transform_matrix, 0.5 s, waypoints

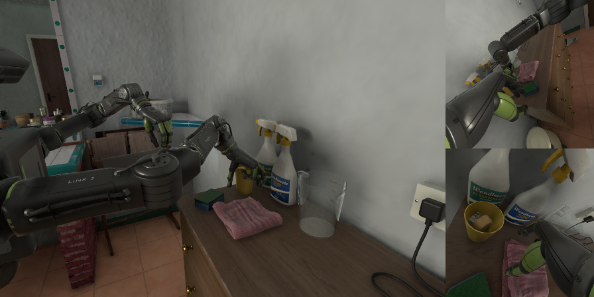R 670 -84 84, -2 2 -100, 92 -40 -2, 86, tips 15 -4 125, 23 96 127, 6 99 125, -10 40 66, -21 39 59. L 442 111 209, 10 -15 -98, -54 82 -18, 24, tips 15 -27 124, 24 -66 125, 6 -66 125, -10 -40 66, -22 -39 60. Camera 282 -696 427, 43 86 -29, 89 -45 -2
right matrix: 0.399 0.917 -0.018 0.670 0.917 -0.399 0.020 -0.084 0.011 -0.024 -1.000 0.084; gripper: 0.086; thumb: 0.015 -0.004 0.125; index: 0.023 0.096 0.127; middle: 0.006 0.099 0.125; ring: -0.010 0.040 0.066; little: -0.021 0.039 0.059
left matrix: -0.833 -0.544 0.102 0.442 -0.553 0.819 -0.149 0.111 -0.002 -0.181 -0.984 0.209; gripper: 0.024; thumb: 0.015 -0.027 0.124; index: 0.024 -0.066 0.125; middle: 0.006 -0.066 0.125; ring: -0.010 -0.040 0.066; little: -0.022 -0.039 0.060

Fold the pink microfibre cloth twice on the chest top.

right matrix: 0.577 0.817 0.000 0.690 0.817 -0.577 0.016 -0.088 0.013 -0.009 -1.000 0.068; gripper: 0.075; thumb: 0.015 0.005 0.125; index: 0.023 0.098 0.126; middle: 0.006 0.090 0.125; ring: -0.010 0.041 0.066; little: -0.021 0.039 0.060
left matrix: -0.833 -0.544 0.102 0.442 -0.553 0.820 -0.149 0.111 -0.003 -0.181 -0.984 0.209; ring: -0.010 -0.040 0.065; little: -0.021 -0.039 0.060
